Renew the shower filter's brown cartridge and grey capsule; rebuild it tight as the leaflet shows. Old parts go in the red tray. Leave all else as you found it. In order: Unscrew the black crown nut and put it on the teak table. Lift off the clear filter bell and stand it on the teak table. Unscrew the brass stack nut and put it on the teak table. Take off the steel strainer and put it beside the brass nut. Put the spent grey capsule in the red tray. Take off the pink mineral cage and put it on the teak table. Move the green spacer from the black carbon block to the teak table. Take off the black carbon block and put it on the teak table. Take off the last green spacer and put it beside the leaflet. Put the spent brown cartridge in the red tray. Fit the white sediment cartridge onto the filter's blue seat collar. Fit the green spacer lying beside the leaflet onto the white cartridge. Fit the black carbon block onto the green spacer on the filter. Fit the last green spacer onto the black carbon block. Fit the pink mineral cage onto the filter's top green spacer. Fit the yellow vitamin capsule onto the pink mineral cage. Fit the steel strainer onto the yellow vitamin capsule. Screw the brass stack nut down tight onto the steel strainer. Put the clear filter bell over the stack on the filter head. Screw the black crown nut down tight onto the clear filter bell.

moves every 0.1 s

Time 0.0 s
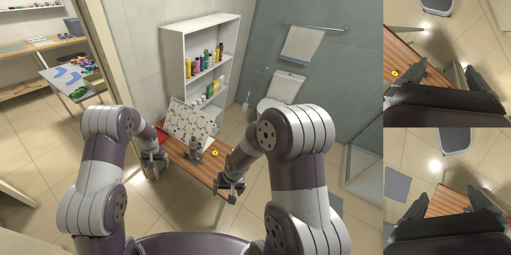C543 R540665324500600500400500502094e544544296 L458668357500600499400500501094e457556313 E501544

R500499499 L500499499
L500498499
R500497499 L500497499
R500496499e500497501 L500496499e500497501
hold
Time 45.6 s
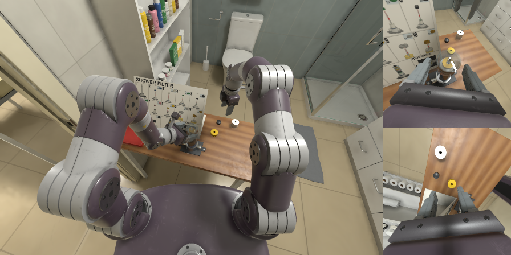C556 R547653384500600500526500403050e548561325 L500657352557561554568500427078e463554303 E500556

L513506510
L508502507
L504500503
hold
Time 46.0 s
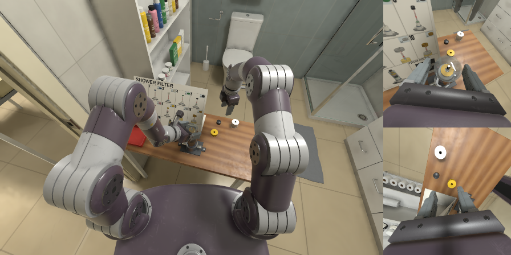C556 R547653384500600500526500403050e548561325 L504659356557562554568500427078e466556306 E500556

L500499499
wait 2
R500499499500520500500 L500499499500500500460
R500499499500540500500 L500498499500500500460
R500499499501547500500 L500493499500500500460
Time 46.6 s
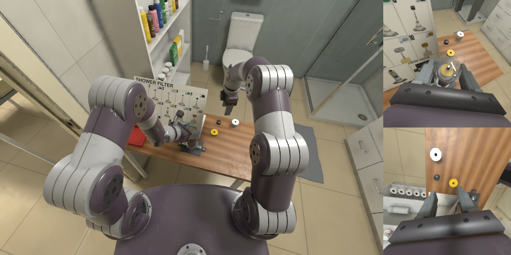C556 R547653384500600500497500400050e548562325 L504658356557562554568500427057e466556306 E500556

R500499499501548500500 L499486499500500500490
R500499498500548500500 L499477499500500500490
R500499498500548500500 L500471499500500500490
R500499499500548500500 L500468499
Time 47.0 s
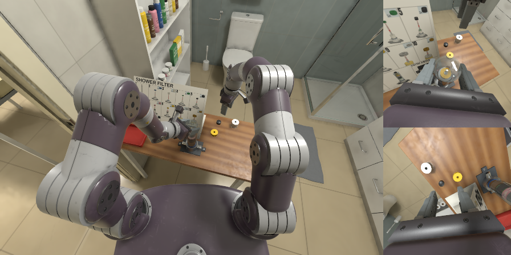C556 R547653384500600500432500426050e548561324 L504650356557562554569500427057e465549300 E500556

R499499499500548500500 L500467498
R499499499501547500500 L500468499
R500499499501548500500 L500468499
R500499499500548501500 L500467499
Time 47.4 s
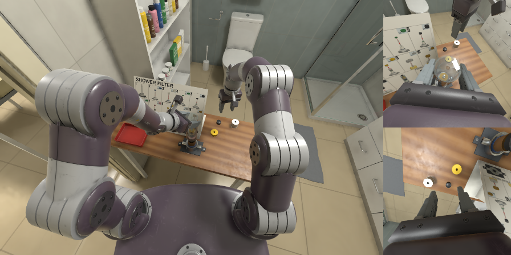C556 R547653384500600500402501480050e548561325 L504638356557562554569500427057e462540290 E500556

R500499499500548501500 L500467499
R500499499501548500500 L501468499
R500499499501547500500 L501468499
R500499499500548500500 L500468499
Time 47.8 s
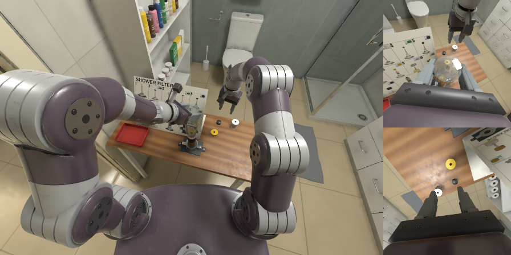C556 R547653384500600500418500557050e548561325 L504623356557562554568500427057e460534280 E500556

R500499499500548500500 L502469498501501500500
R499499499501547500500 L511478494501503500500
R499499499501548500500 L523489489500506499500
R500499499501548501500 L534506484500508499500
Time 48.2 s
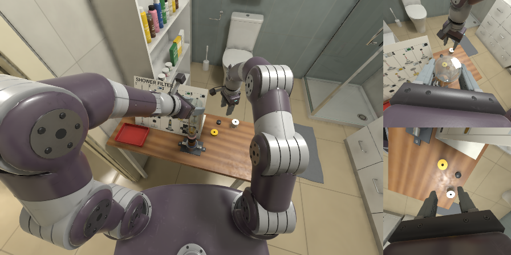C556 R547653384500600500476500597050e548562325 L509614354559562551565500424057e459531274 E500556

R501499499501548501500 L541520481500509500500
R501499499500548500500 L542529480500511500500
R500499499500548500500 L540533479500512499500
R499499499500547500500 L537535480500512499500
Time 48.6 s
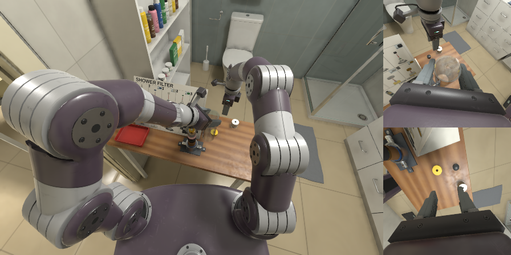C556 R547653384500600500546500589050e548562325 L527625346566562542553500415057e466536282 E500556

R499499499501547500500 L536536481500512500500
R499499499501548500500 L536537481500511500500
R500499499500545500500 L536538481500510499500
R500499499500528500500 L535538481500510499500e532526521
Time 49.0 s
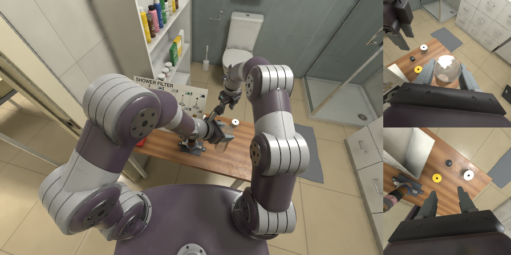C556 R547653384500600500592500539050e548562325 L543641339572562531539500408057e478546291 E500556

L534538481500510500500e534528520
Re500497502 L531540483500509500500e519516510
Re500498502 L526541485500508500500e530535516
R499499499500500500500 L515538491501505499500
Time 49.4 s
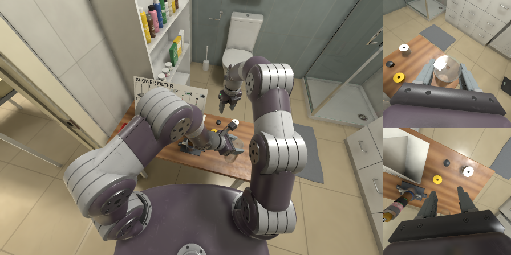C556 R547653384500600500595500531050e548561325 L556658332575562521527500404057e491559298 E500556

R499499499 L505532496
L499522498
L498512499
hold
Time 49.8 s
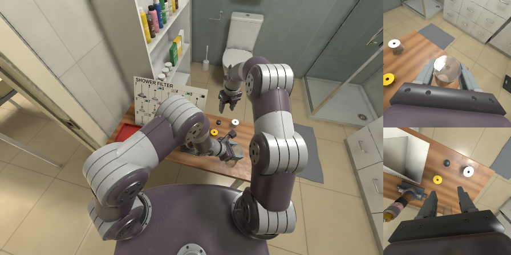C556 R547653384500600500595500531050e548561325 L558668331576562520525500403057e496568302 E500556

hold
hold
L499500499500500500515
hold
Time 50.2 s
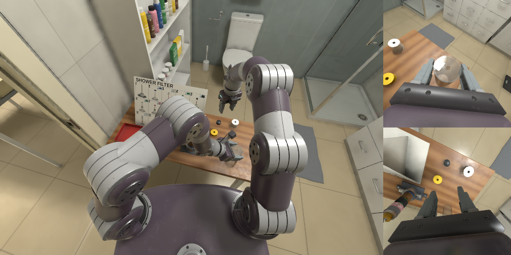C556 R547653384500600500595500531050e548561325 L558669331576562520525500403073e496568302 E500556

hold
L500499500
L499498499
L494496498
R499499498500500500494 L486494496
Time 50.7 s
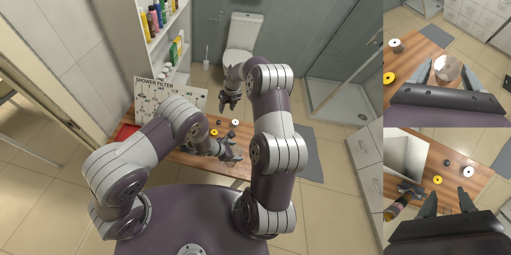C556 R546653384500600500595500531050e548561325 L556668331576562520525500403072e495567302 E500556

R494498495500498500500 L474489493
R487496491500496500500 L463484490500499500492
R475493484500493500500 L454485491500498500500
R465491477500491500500 L448489493500496500500
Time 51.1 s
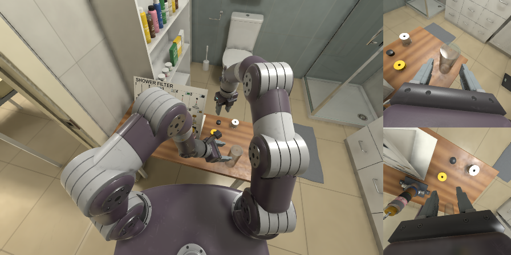C556 R539652379500600500593500538044e545558322 L540662327576562522527500404064e486560300 E500556

R459490472500489500500 L445494497500492500500e468490497
R455489470500487500500 L444498500500490500500
R455489469500487500500e488491488 L445500502500489500500e464498493
R455489470500487500500e480485482 L445500503500489501500
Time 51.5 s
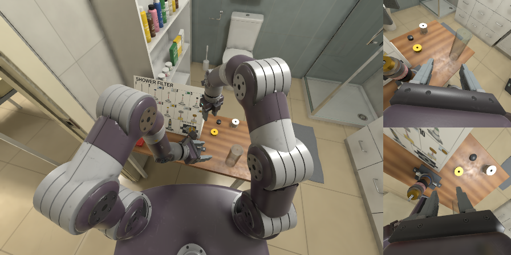C556 R521647367500600501584499554044e537551314 L516660328572561533541500409064e472556299 E500556

R454489469500487500500 L444501503499489501500
R456491470499487501500 L445500503500489501500
R464499475499489501500 L448501502500489501500
R474507482499492501500 L454500502500490501500
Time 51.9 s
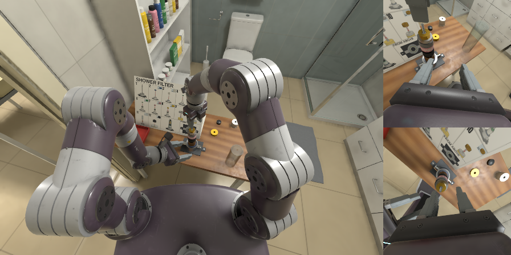C556 R506645357500600501574499567044e529547307 L496661329567561542553500415064e457556300 E500556

R486518489 L466500501500493501500
R495525495 L479500501500496501500
R500523498 L491501500
R501516499
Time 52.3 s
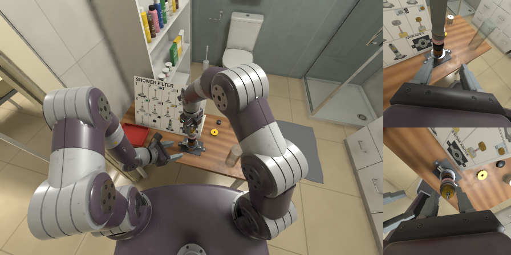C556 R502655354500600500572500569044e526551309 L486661329564562546559500419064e449556299 E500556

R501508499 L500499499500499500500
hold
hold
hold
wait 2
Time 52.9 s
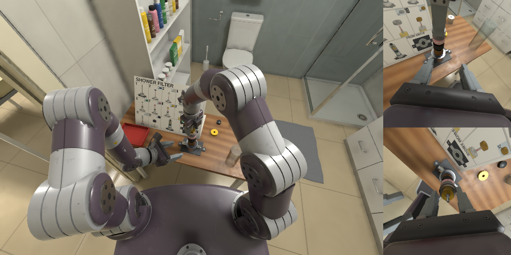C556 R502657354500600500572500569044e525553310 L486661330563561547559500419064e449556299 E500556

hold
L501500499
hold
L501499499
hold
R501499499
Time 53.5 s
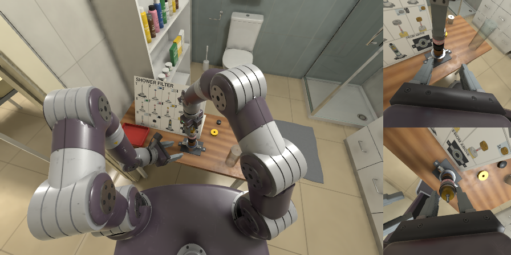C556 R502657354500600500572500569044e525553310 L486661330563561547559500419064e449556299 E500556

hold
R501499499
R502499499500499500460
R502499499500499500460
R501499499500500500460
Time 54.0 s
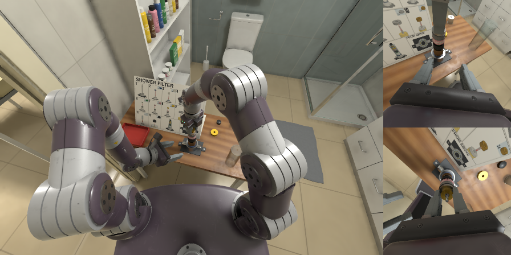C556 R502657354500600500572500570029e526552310 L486661330564561547559500419064e449556299 E500556

R500499499501500500490
R500499499501496500490
R500499499500476499490
R500499499500454499500
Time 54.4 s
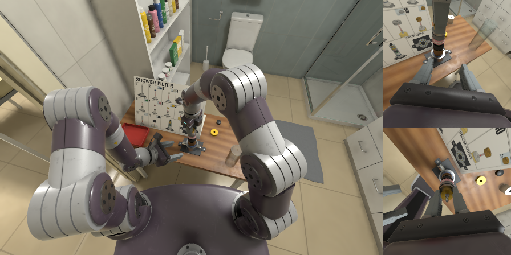C556 R502657354500600500561500579029e525552310 L486661330563561547559500419064e449556299 E500556

R500499499500443500500
R500499499500441500500
R500499499500441500500
R500499499500442500500
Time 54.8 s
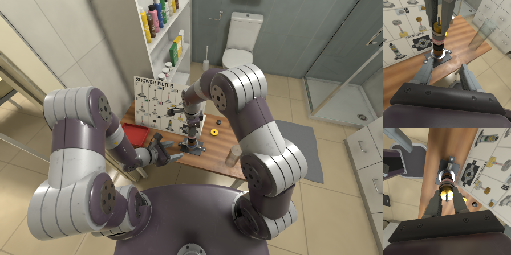C556 R502657354500600500469500595029e525552310 L486661329563561547559500419064e449556299 E500556

R500499499500442500500
R500499499500441499500
R500499499500441499500
R500499498500441499500
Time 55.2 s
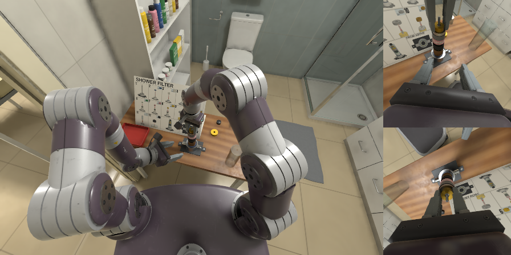C556 R502657354500600501407499537029e525552310 L486661329563561547559500419064e449556299 E500556

R501499498499442499500
R501499498499441499500
R501499498500441499500
R501499498500441499500
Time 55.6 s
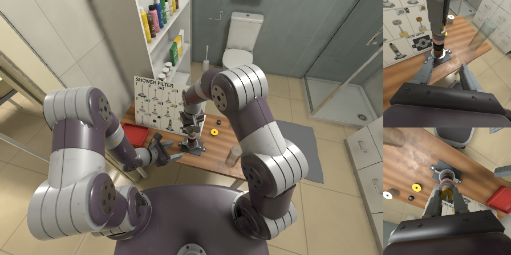C556 R502656354499600500412499452029e526552309 L486661329564561547559500419064e449556299 E500556

R501499498500441499500
R501499498500441499500
R501499498500441499500
R501499499500441499500
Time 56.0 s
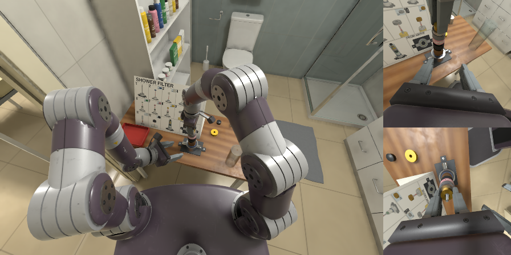C556 R502656354499600500481500402029e526552310 L486661329564561547559500419064e449556299 E500556

R501499499501441499500
R501499499501441499500
R501499499501441499500
R501499499500442499500
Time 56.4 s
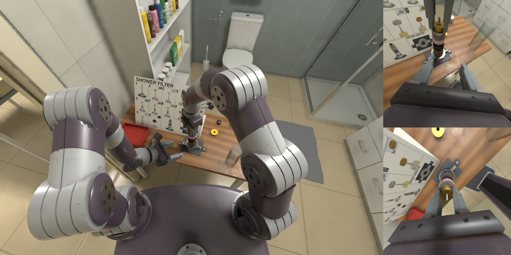C556 R502656354500600500564500423029e526552310 L486661330563561547559500419064e449556299 E500556

R501499499500441499500
R501499499500441500500
R501499499500442500500
R501499499500445499500
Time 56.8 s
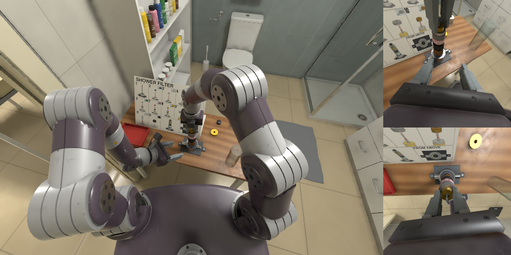C556 R502656354500600500600500499029e526552310 L486661330563561547559500419064e449556299 E500556

R501499499500466499500
R501499499500487500500
hold
hold
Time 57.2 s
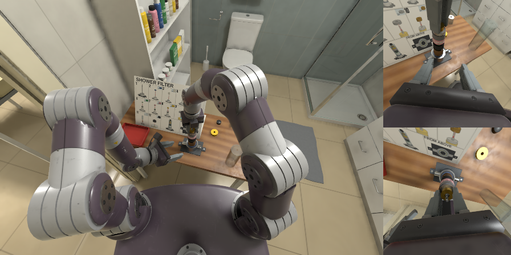C556 R502656354500600500598500520029e526552310 L486661330564561547559500419064e449556299 E500556

R501499499500501500512
hold
hold
hold
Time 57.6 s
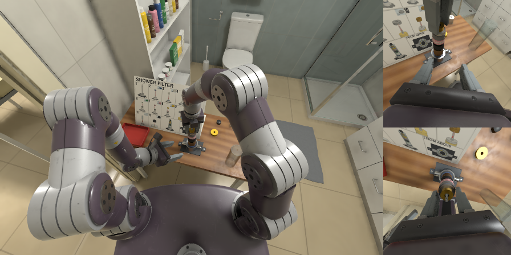C556 R502656354500600500598500519041e526552310 L486661330563561547559500419064e449556299 E500556

R500499499500504500500
R500499499500525500500
R500499499500547500500
R501499499501557500500
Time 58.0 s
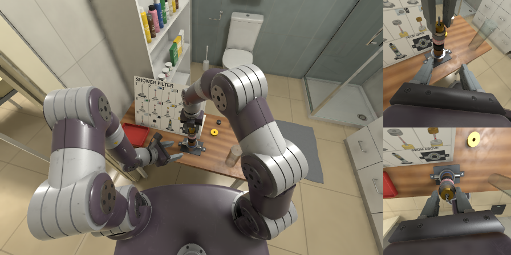C556 R502656354500600500596500473041e526552310 L486661330563561547559500419064e449556299 E500556

R501499499501560500500
R500499499500560500500
R500499499500560500500
R501500499500560500500
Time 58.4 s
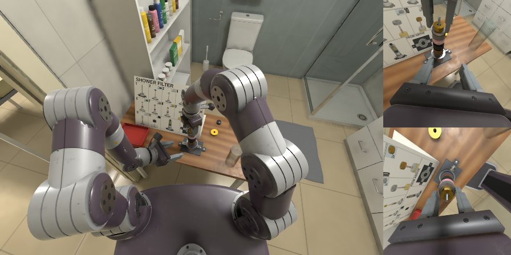C556 R502656354500600500539500408041e526553310 L486661330563561547559500419064e449556299 E500556

R501499499500560501500
R501499499500560501500
R500499499500560500500
R500499499500560500500
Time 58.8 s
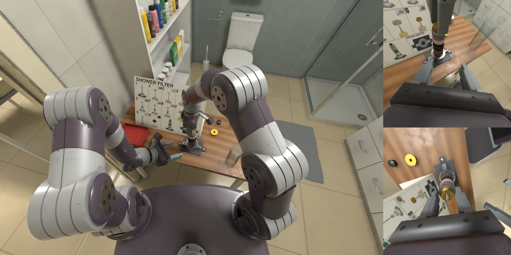C556 R502656354500600500452500412041e526553310 L486661330563561547559500419064e449556299 E500556

R500499499501560500500
R501499499501560500500
R501499498500560500500
R501499499500560501500
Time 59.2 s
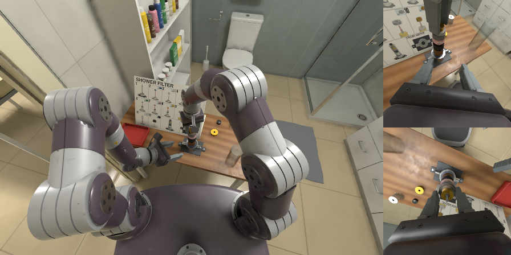C556 R502656354500600500402500483041e526553309 L486661330563561547559500419064e449556299 E500556

R500500499500560501500
R500499499500560501500
R501499499501560500500
R501499499501559500500
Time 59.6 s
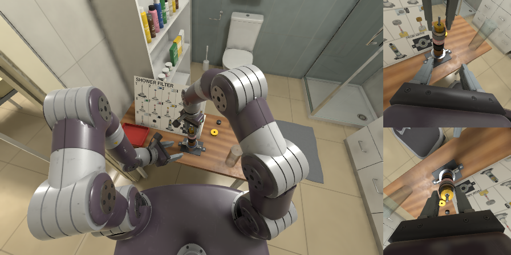C556 R502656354500600500425500566041e526553310 L486661330563561547559500419064e449556299 E500556

R500499498500560501500
R500499499500560501500
R501499499500556500460
R501499499501535500500
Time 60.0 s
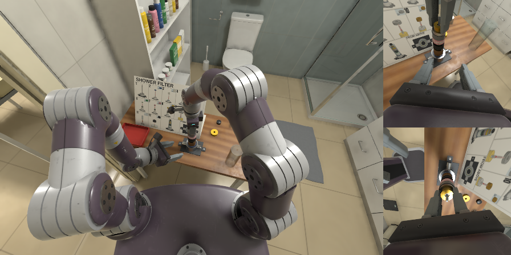C556 R502656354500600500498500600029e526553310 L486661330563561547559500419064e449556299 E500556

hold
hold
R500499499500496500500
R500499499500475500500
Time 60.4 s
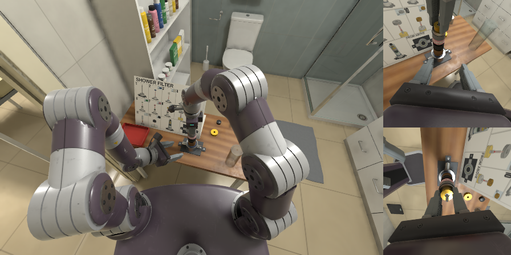C556 R502656354500600500496500600029e526553309 L486661329563561547559500419064e449556299 E500556

R500499499500453500500
R500499499500442500500
R500499499500440500500
R500499499500440499500
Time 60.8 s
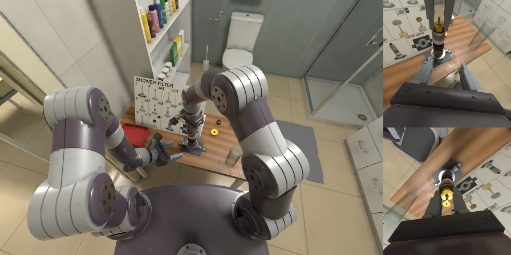C556 R502656354500600500422500563029e526553309 L486661329563561547559500419064e449556299 E500556

R501499499500440499500
R501499498500440499500
R501499498500440499500
R501499498499440499500
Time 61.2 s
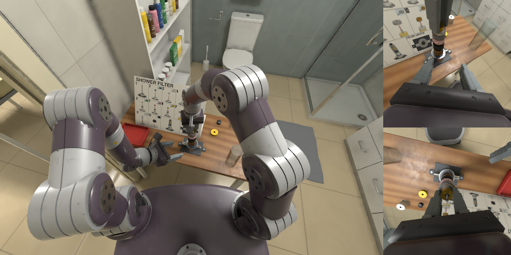C556 R502656354499600501402499478029e526552309 L486661329564561547559500419064e449556299 E500556

R501499498499440499500
R501499498500440499500
R501499499500440499500
R501499499500440499500
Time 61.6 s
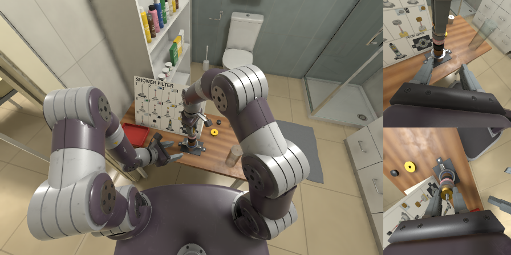C556 R502656354500600500456500410029e526553309 L486661329564561547559500419064e449556299 E500556

R501499499501440499500
R501499499501440499500
R501499499500440499500
R501499499500440500500
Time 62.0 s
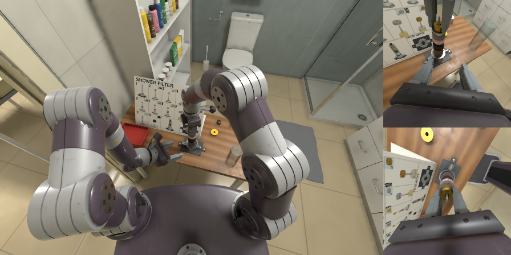C556 R502656354500600500543500410029e526553309 L486661330563561547559500419064e449556299 E500556

R501499499500440500500
R501499499500440500500
R501499499500440500500
R501499499500440499500
